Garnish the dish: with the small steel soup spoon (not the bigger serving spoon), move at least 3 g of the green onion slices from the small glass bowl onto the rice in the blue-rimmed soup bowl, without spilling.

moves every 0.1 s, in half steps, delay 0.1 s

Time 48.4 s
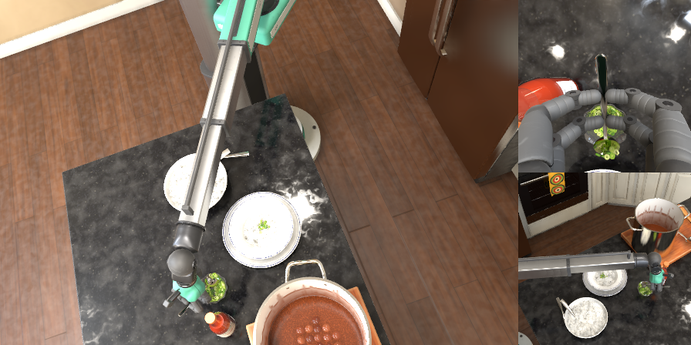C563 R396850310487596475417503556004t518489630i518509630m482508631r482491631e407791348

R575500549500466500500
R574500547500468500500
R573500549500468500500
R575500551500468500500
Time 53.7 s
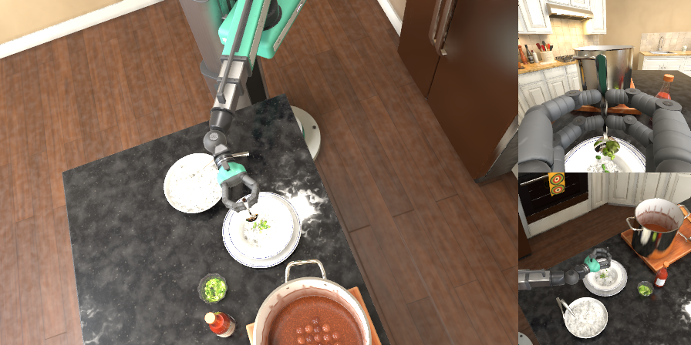C563 R441813371543505410410500457004t518489630i518509630m482508631r482491631e420810451

R489440524474500488500
R491442525474500488500
R491442525474500488500
R491446521474500488500
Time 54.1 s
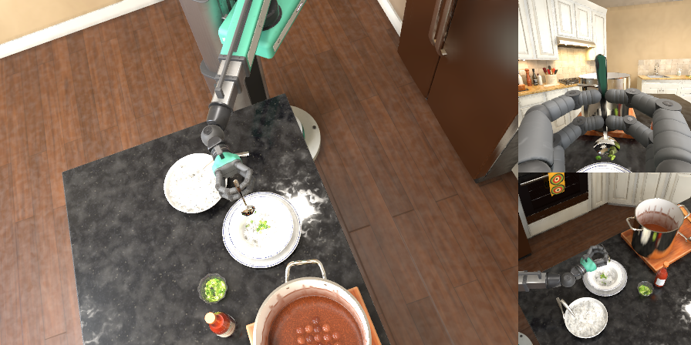C563 R439800376542484411410500457004t518489630i518509630m482508631r482491631e418810455

R493456515479500491500
R495468511485500495500
R496482507493500496500
hold
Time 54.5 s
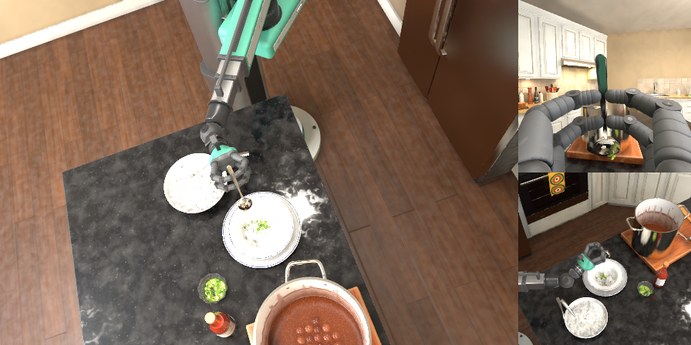C563 R437790380541468415410499457004t518489630i518509630m482508631r482491631e418810457

R500498500498500500500
R502502498500500500500
R503514495505500503500
R505526489511500505500
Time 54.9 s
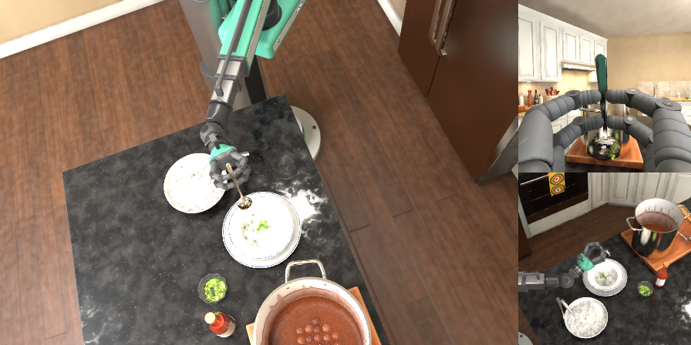C563 R437790380540467415410499457004t518489630i518509630m482508631r482491631e418810457

R508542481519500508500
R511558476526500512500
R512568472532500513500
R513574470534500514500
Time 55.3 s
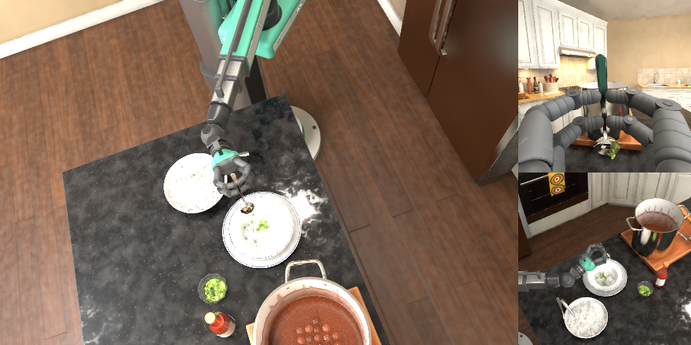C563 R439799376542481411410499457004t518489630i518509630m482508631r482491631e419810455

R513576468534500514500
R512578466533500516500
R509576461533496516500
R504574456533492516500
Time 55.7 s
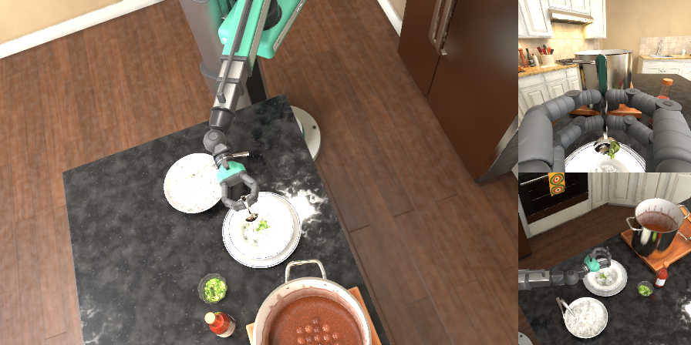C563 R442816369543509410410500457004t518489630i518509630m482508631r482491631e420810449

R494566445530484515500
R485556439526476514500
R473544437520472511500
R469532438514468509500
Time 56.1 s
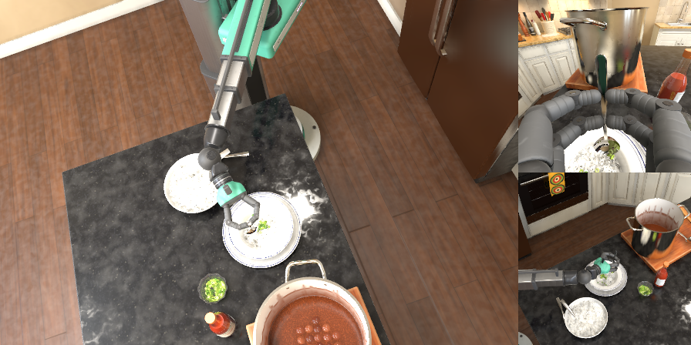C563 R441830358550533420415501447004t518489630i518509630m482508631r482491631e415810431

R466520439509464506500
R462512440503464503500
R460504442502464502500
R459502444500462502500
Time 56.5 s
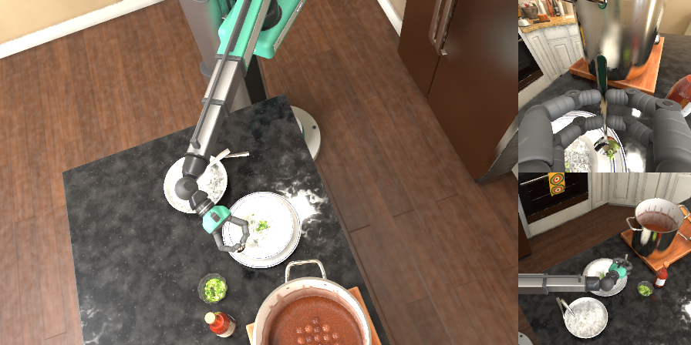C563 R434835345567540438432502427004t518489630i518509630m482508631r482491631e399810407

R457500445500462500500
R457500445500464500500
R457498445500464500500
R458500448500464500500
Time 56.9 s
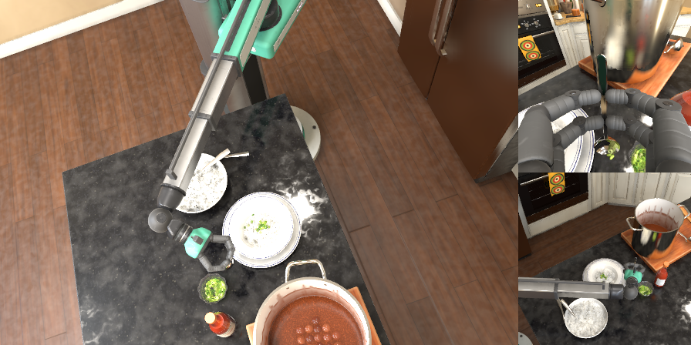C563 R425836333582541459455501411004t518489630i518509630m482508631r482491631e382810382

R458500450500466500500
R461500455500470500500
R469500464502476500500
R479500475502482500500
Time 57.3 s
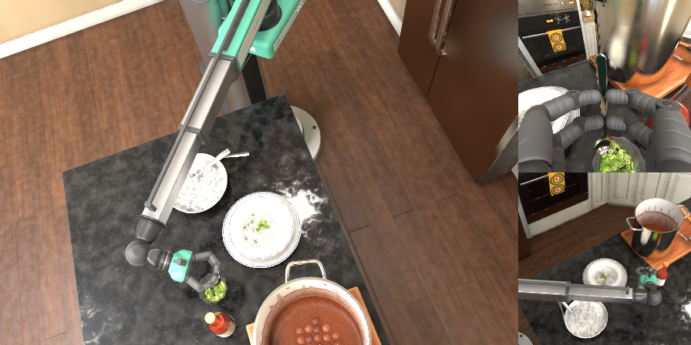C563 R416836323589541481479501402004t518489630i518509630m482508631r482491631e369810358

R490498488
hold
hold
hold
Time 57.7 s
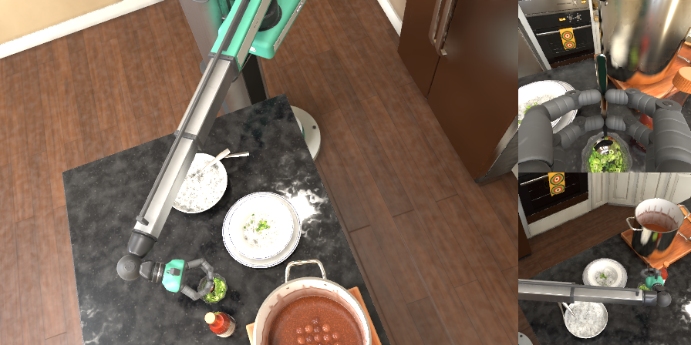C563 R413836320591541489487502401004t518489630i518509630m482508631r482491631e365810350

hold
R514512501501500506500
R527524500501500513500
R531530499502500517500
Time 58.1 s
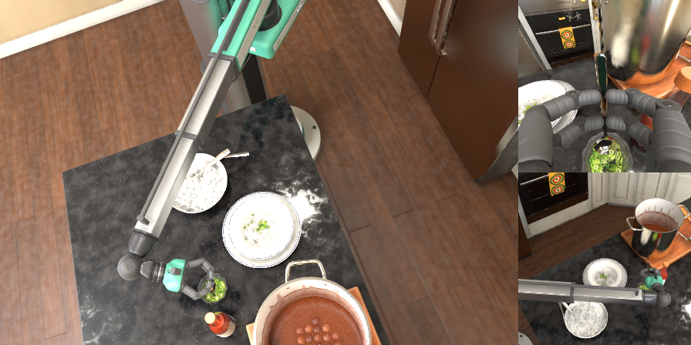C563 R414837320590543489487502401004t518489630i518509630m482508631r482491631e367810350

R529532498502500519500
R523528499502500517500
R515522499503500515500
R509518498501500513500
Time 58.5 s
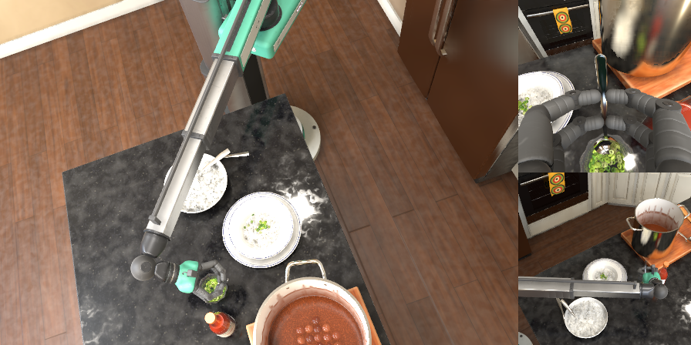C563 R420843320584554490487502401004t518489630i518509630m482508631r482491631e376810350

R509518498502500511500
R511520498502500511500
R511520498502500511500
R511520498502500511500
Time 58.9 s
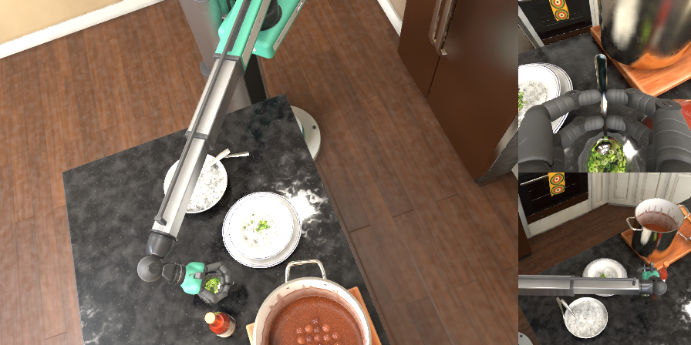C563 R422848319579561491487502401004t518489630i518509630m482508631r482491631e381810349

R508520500501500513500
R506520499501500513500
R506520499503500513500
R504522499503500513500
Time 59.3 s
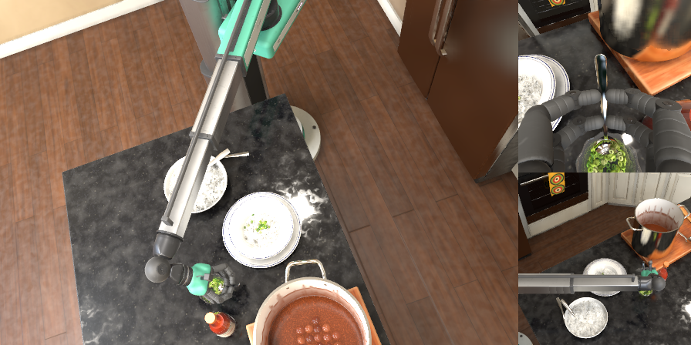C563 R424852319573568492487502401004t518489630i518509630m482508631r482491631e385810348

R500520498503500515500
R496518501501500515500
R491518502501500513500
R485512503
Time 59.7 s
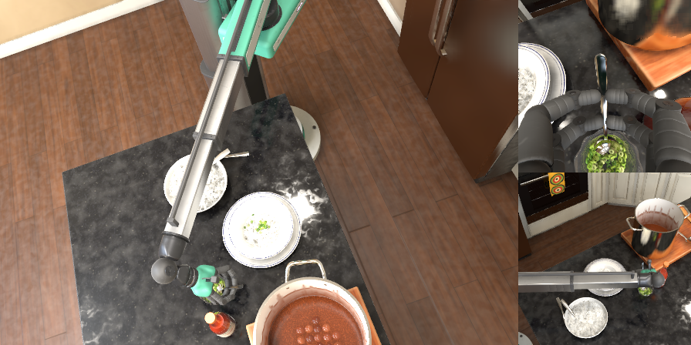C563 R424857319565576493486502401004t518489630i518509630m482508631r482491631e390810347

R481504502
R477498503
R479496504501500496500
R481492504499500494500
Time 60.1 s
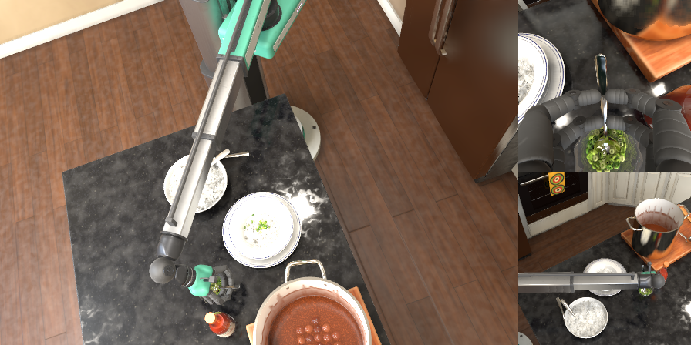C563 R420858319563578493486503401004t518489630i518509630m482508631r482491631e387810348

R483488502498500491500
R485486503498500491500
R485488503498500491500
R491492502499500494500
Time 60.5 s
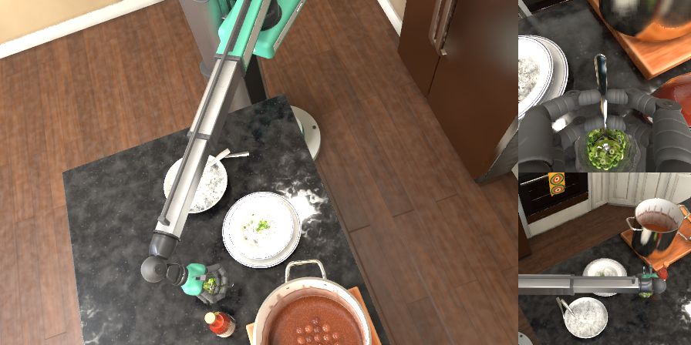C563 R416856320567574493486502401004t518489630i518509630m482508631r482491631e382810349

hold
hold
R500500500
hold
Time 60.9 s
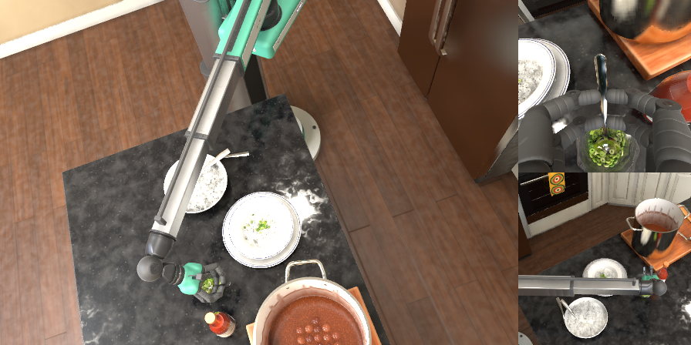C563 R415854320569572492487503401004t518489630i518509630m482508631r482491631e379810349

R500496500
R500484500e500484500
R500468500e500468500
R500454500e498460500
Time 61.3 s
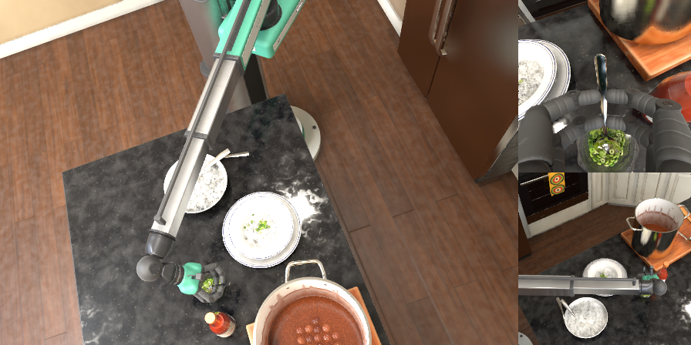C563 R415853320569572492487503401004t518489630i518509630m482508631r482491631e379809349

R500444500e494456501
R500446500e496456501
R500448500e498458500
R500452500e500458500
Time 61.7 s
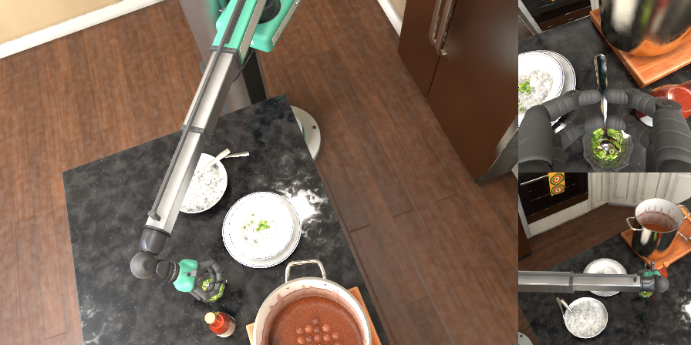C563 R415843320570571492487503401004t518489630i518509630m482508631r482491631e379799349

R500460500e504458499
R500476500e506472499
hold
hold
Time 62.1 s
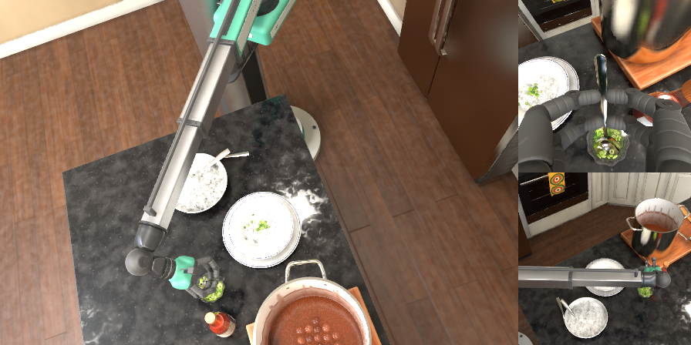C563 R415834320569572492487503401004t518489630i518509630m482508631r482491631e379790349

hold
hold
R506510499501500506500
R513520497503500515500
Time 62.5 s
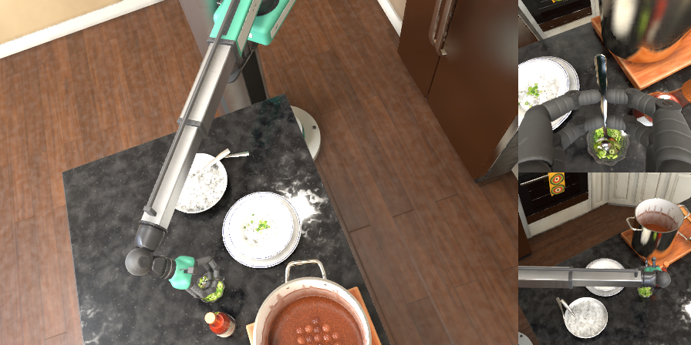C563 R415835320569572492487503401004t518489630i518509630m482508631r482491631e379790349

R524530495503500523500
R528536494504500529500
R534538495507500534500
R536538494506502536500
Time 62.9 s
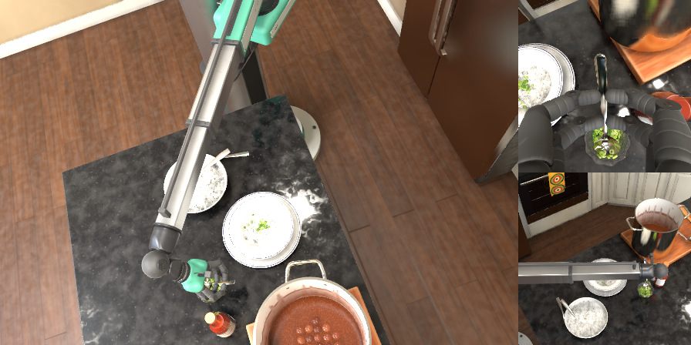C563 R420842319554584495486503401004t518489630i518509630m482508631r482491631e390790347

R538534496506504538500
R536526504507508534500
R540516515505520524500
R546508524501530513500
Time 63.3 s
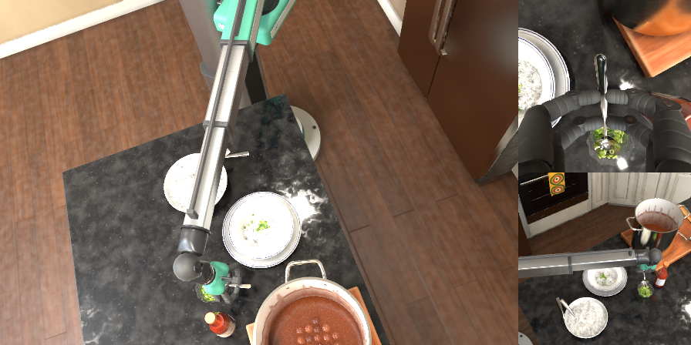C563 R428849319531595497480504402004t518489630i518509630m482508631r482491631e410790345

R546502531501536504500
R546500531500538500500
R542500532500538500500
R540500533500536500500
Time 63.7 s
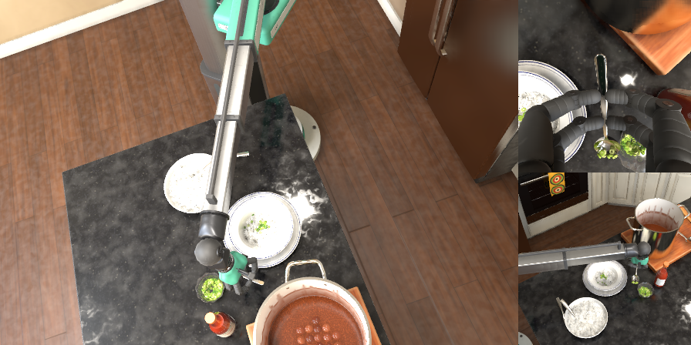C563 R438850326526596490454503411004t518489630i518509630m482508631r482491631e423790355

R539500535500536500500
R537500537500538500500
R533498538497538497500
R530494541493536494500
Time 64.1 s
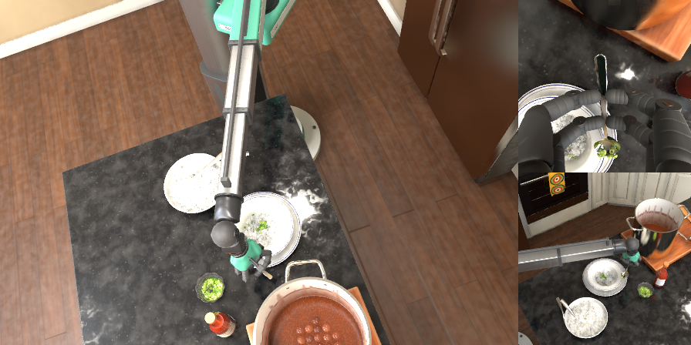C563 R446850333522596483430503428004t518489630i518509630m482508631r482491631e433790367

R523490544488532489500
R519486545485530486500
R513480544479526485500
R509474543474522486500
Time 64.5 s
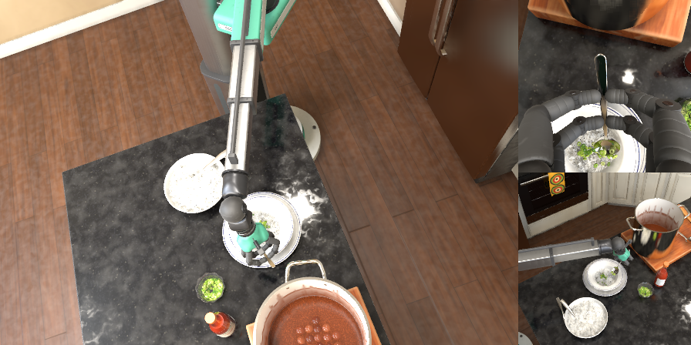C563 R451847343524592468415504447004t518489630i518509630m482508631r482491631e437790385

R503468544470516485500
R499460541469512485500
R496456536467508484500
R493450533467504484500
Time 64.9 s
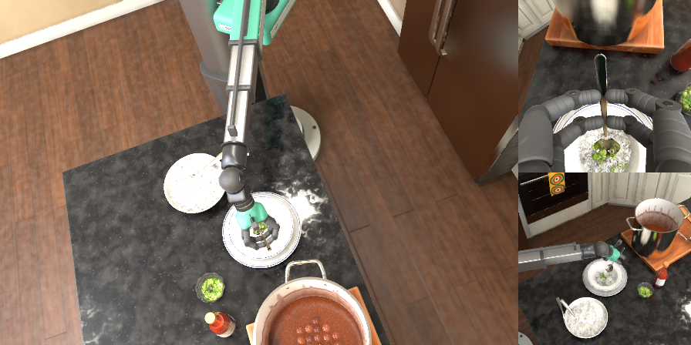C563 R452839351529579445410503457004t518489630i518509630m482508631r482491631e436790407

R489446530465502484500
R487442530467500484500
R487442530468500487500
R488444526470500487500
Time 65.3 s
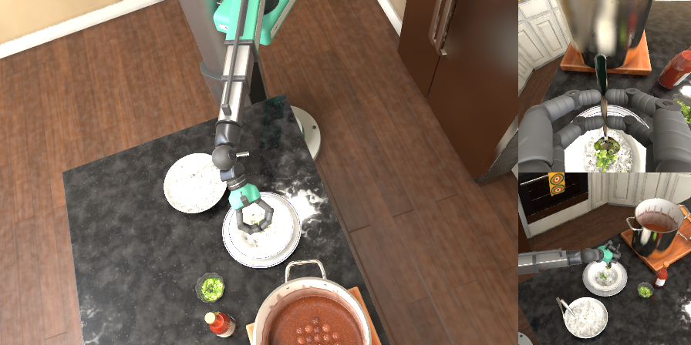C563 R450826357536558427410502457004t518489630i518509630m482508631r482491631e431790425

R489454520476500489500
R493468515483500492500
R498484508
R500494502496500499500
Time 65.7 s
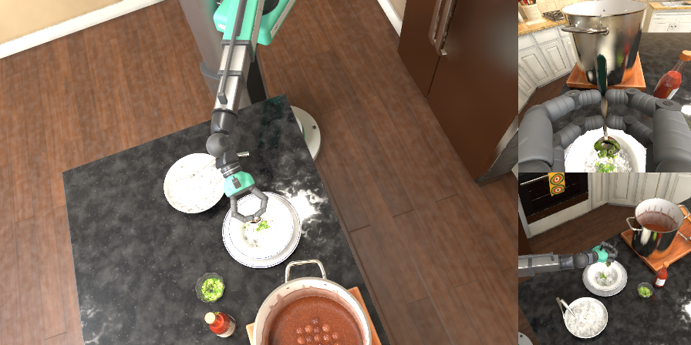C563 R448817361539543419410502457004t518489630i518509630m482508631r482491631e427790436

hold
hold
hold
hold
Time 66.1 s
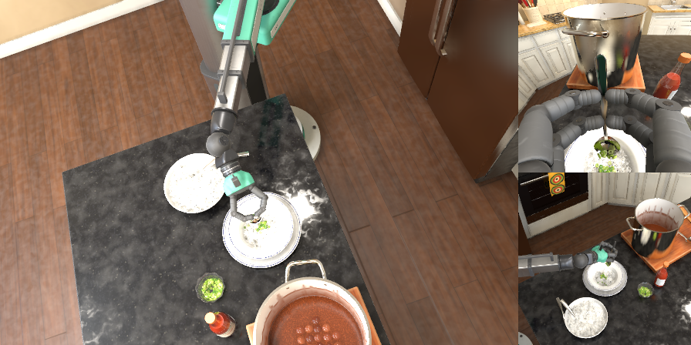C563 R448817361539543419410501457004t518489630i518509630m482508631r482491631e427790436

hold
R500508500e500506500
R500520500e500520500
R500536500e500534500
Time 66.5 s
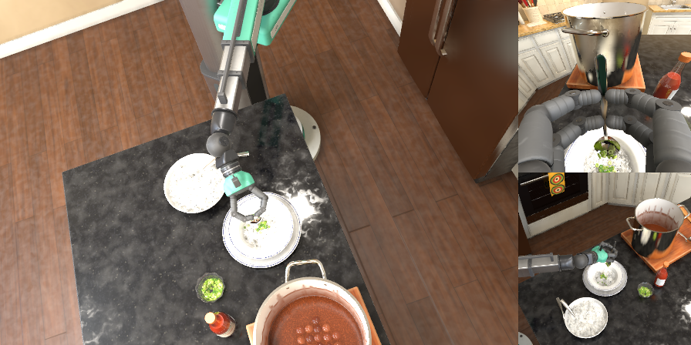C563 R448818361539543419410501457004t518489630i518509630m482508631r482491631e427791436

R500548500e500542498
R500558500e501544496
R500556500e501544496
R500550500e500542498
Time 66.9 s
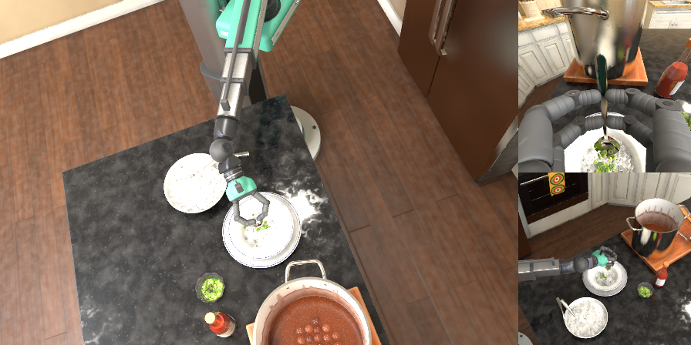C563 R448828361539544419410501457004t518489630i518509630m482508631r482491631e427800436

R500548500e500542500
R500548500e500542500
R500544500e500542500
R500534500e499540504
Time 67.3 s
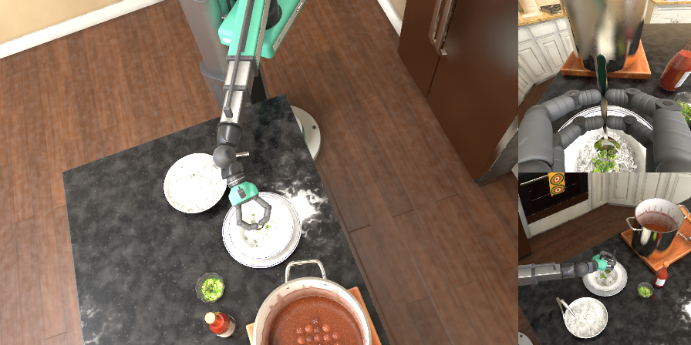C563 R448838361539544419410501457004t518489630i518509630m482508631r482491631e427810436

R500518500e500522502
hold
hold
R497486505495500497500
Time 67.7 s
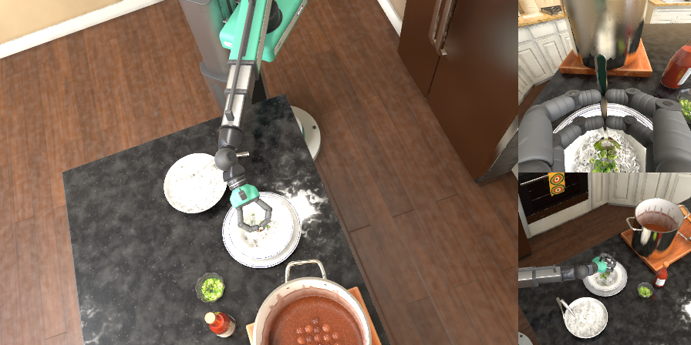C563 R448841361539542418410501457004t518489630i518509630m482508631r482491631e427815436

R493474513487500495500
R491460521481500492500
R491450525478500489500
R488444526474500488500
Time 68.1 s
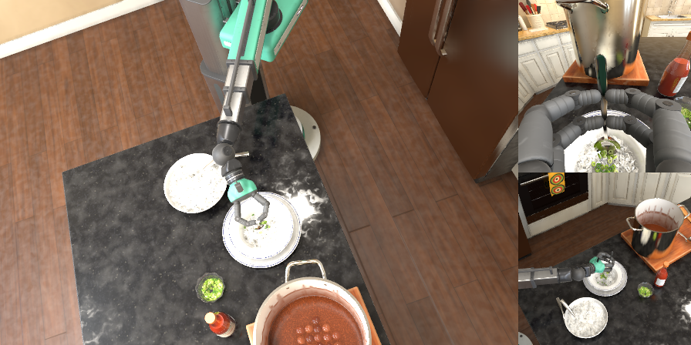C563 R446835364541531414410501457004t518489630i518509630m482508631r482491631e425815440

R488440528474500488500
R488438528472500488500
R488438526472500490500
R488438526472500488500
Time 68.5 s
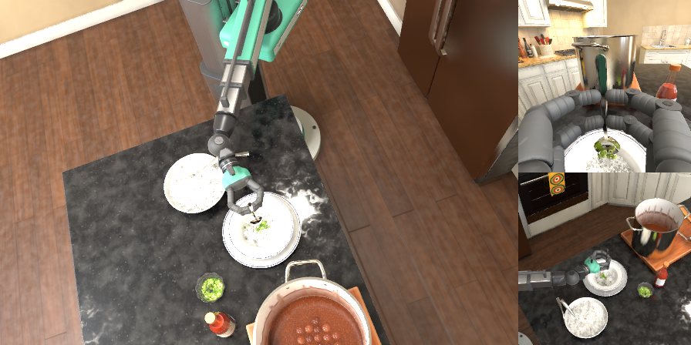C563 R444821370543510410410500457004t518489630i518509630m482508631r482491631e422815449

R490438526472500488500
R490438526472500488500
R489438524472500488500
R489440524474500488500
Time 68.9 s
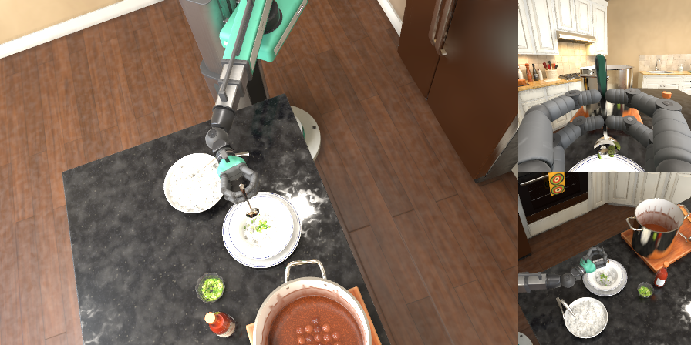C563 R441807376543487411410500457004t518489630i518509630m482508631r482491631e420815455

R491444523474500488500
R492452517479500491500
R495466511485500493500
R498482508491500496500
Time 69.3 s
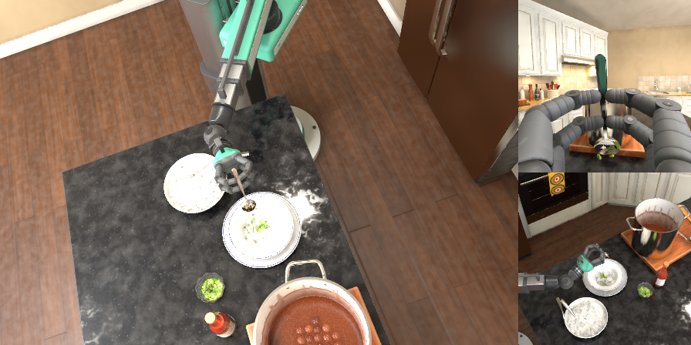C563 R439796381541469414410499457004t518489630i518509630m482508631r482491631e419815458

R500494502
hold
hold
hold
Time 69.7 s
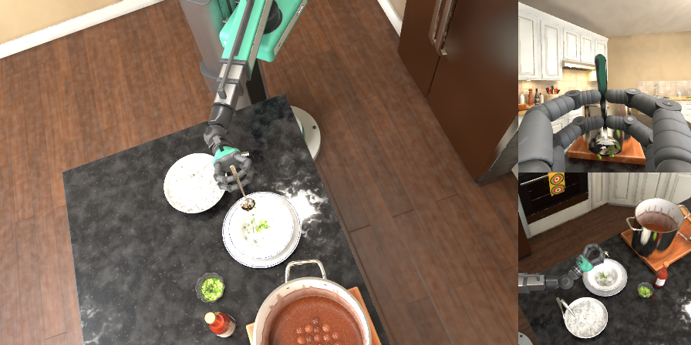C563 R439795381541466415410499457004t518489630i518509630m482508631r482491631e419815458

hold
R500496500
R500486500e500486500
R500474500e500474500
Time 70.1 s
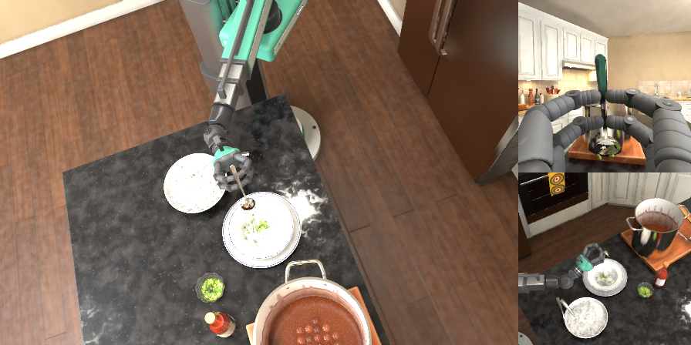C563 R439794381541466415410499457004t518489630i518509630m482508631r482491631e419815458

R500468500e500470500
R500476500e500478500
hold
hold
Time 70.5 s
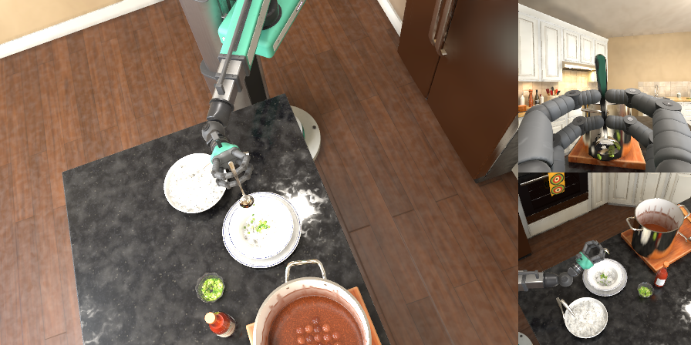C563 R439788381541467415410499457004t518489630i518509630m482508631r482491631e419809458

hold
hold
R501514494506500501500
R503528488513500505500
R506544483521500509500
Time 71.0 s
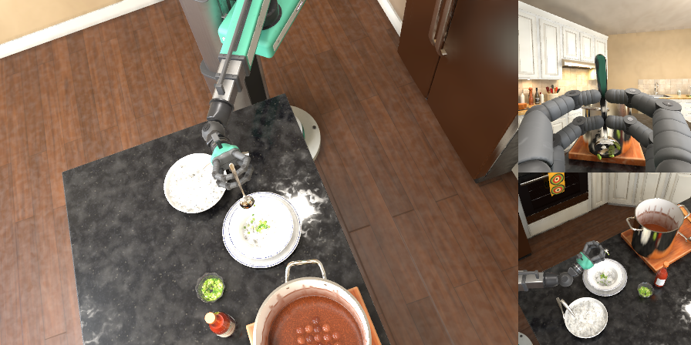C563 R439791380541470414410499457004t518489630i518509630m482508631r482491631e419809458

R509558477526500512500
R512566472530500513500
R513574468532500513500
R513576468533500516500
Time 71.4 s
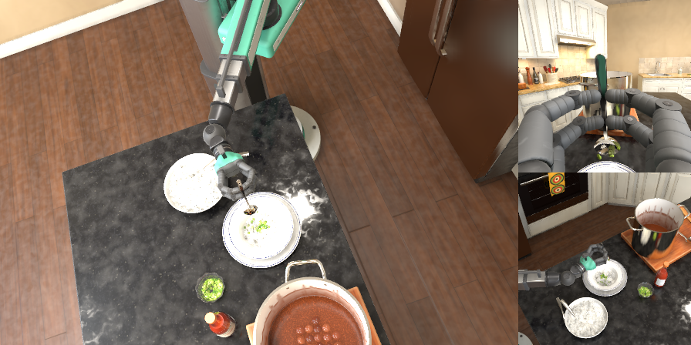C563 R441804375543491410410500457004t518489630i518509630m482508631r482491631e420809455

R514576466535500516500
R510574463535504516500
R505572460534508514500
R494566454530516511500
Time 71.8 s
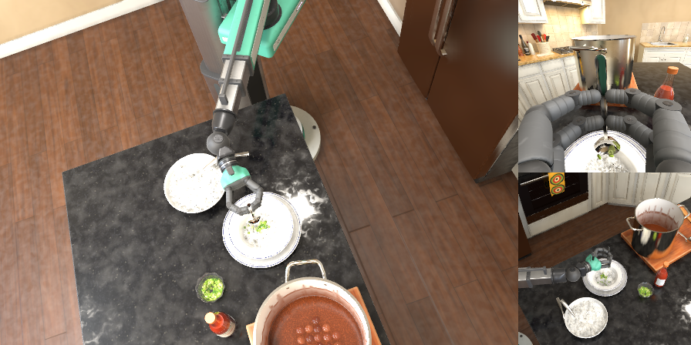C563 R444821367541519411409501459004t518489630i518509630m482508631r482491631e423809447

R481558445526522510500
R472546443521528507500
R465536445518532504500
R462526449514532503500
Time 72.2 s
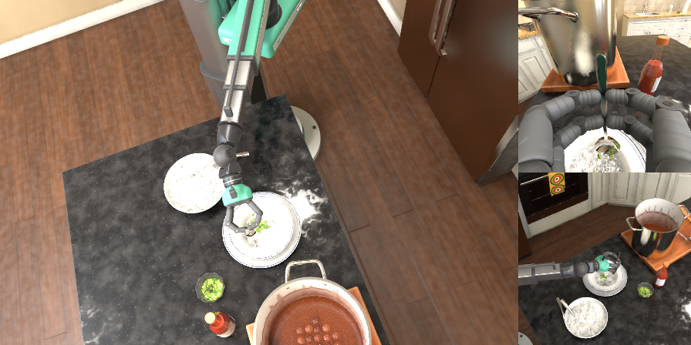C563 R439833355523537410403502476004t518489630i518509630m482508631r482491631e427809436

R459516452510532502500
R457512456506532499500
R458508460504532499500
R460504460504532501500
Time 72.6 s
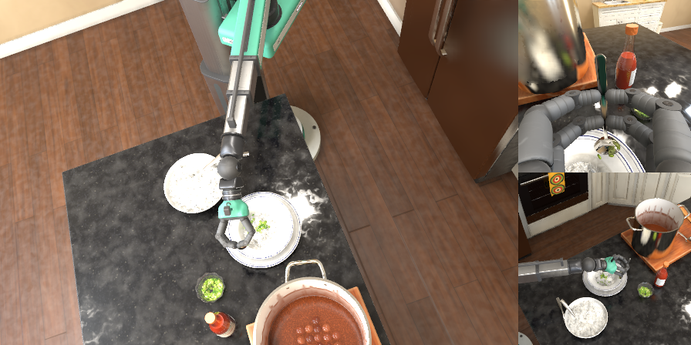C563 R429836344501543410400502500004t518489630i518509630m482508631r482491631e430810426

R461502463502532500500r500504498
R459500462500532500500
R455500461500534500500
R453500461500536500500
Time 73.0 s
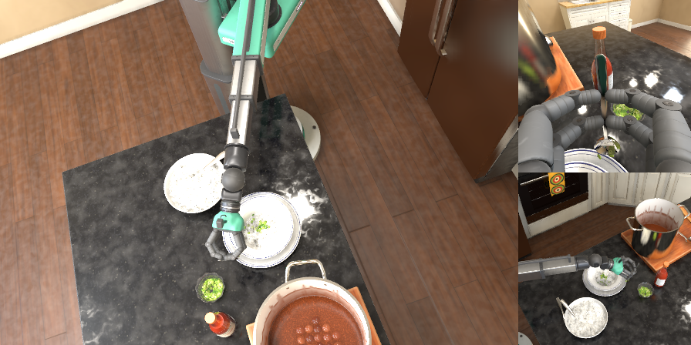C563 R419837336480544413403502523004t518489630i518509630m482508631r482491631e433809416

R452500459500536500500
R452500459500538500500
R452500459500538500500
R454498459500538502500
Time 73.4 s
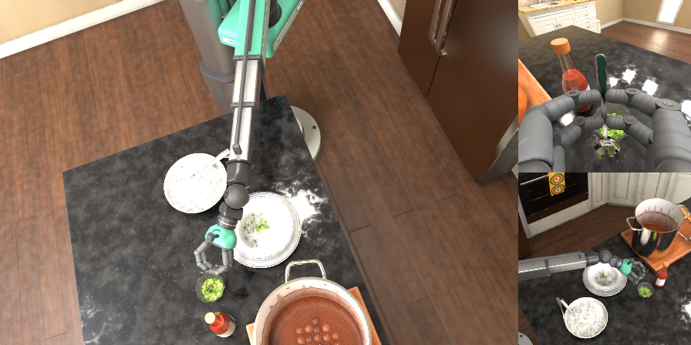C563 R408837327457545422413502549004t518489630i518509630m482508631r482491631e436809402

R453500461500538502500
R457500464500534500500
R460500467498530500500
R469500475498526500500
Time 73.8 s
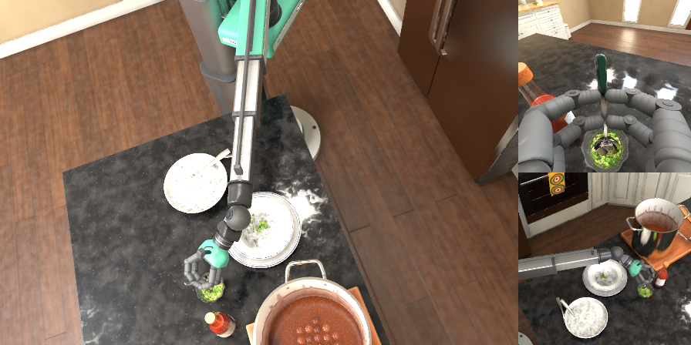C563 R398837319437544436429502570004t518489630i518509630m482508631r482491631e437809385

R480500481500518500500
R490500492500508502500
hold
hold
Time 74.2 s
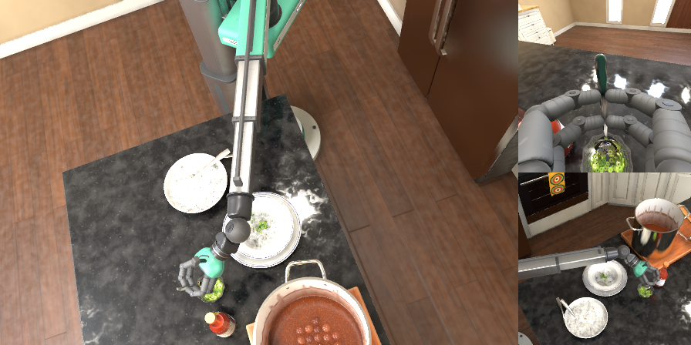C563 R393837316431544443437502578004t518489630i518509630m482508631r482491631e437809376

hold
hold
R492510492505500495500
R483522484508500490500
